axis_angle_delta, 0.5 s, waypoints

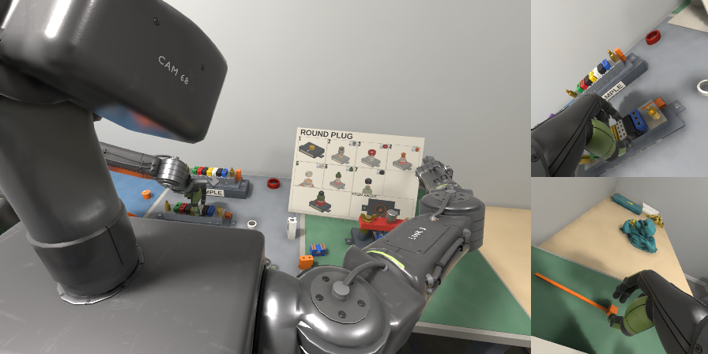R 574 -659 928, 20 -3 -98, -15 -99 0, 26, tips 15 26 125, 24 67 125, 6 68 125, -10 40 66, -21 39 59. L 513 120 938, 1 1 -100, -100 0 -1, 19, tips 15 -23 124, 15 -70 125, 7 -45 63, -10 -43 56, -22 -41 51. Base. Camera -110 -164 1463, 85 10 -52, 13 -99 2

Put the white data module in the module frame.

right position: 0.0 0.0 -2.0; rotation: -0.11 -0.18 0.98 0.5; gripper: 2.7; thumb: 0.0 0.0 0.0; index: 0.0 0.0 0.1; middle: 0.0 -0.1 0.0; ring: 0.0 0.0 0.0; little: 0.0 0.0 0.0
left position: 0.0 0.0 0.0; gripper: 0.4; thumb: 0.2 -1.1 -0.2; index: 0.2 1.0 -0.3; middle: 0.0 0.0 0.0; ring: 0.0 0.0 0.0; little: 0.1 0.1 0.1
base: 0.0 0.0 0.0
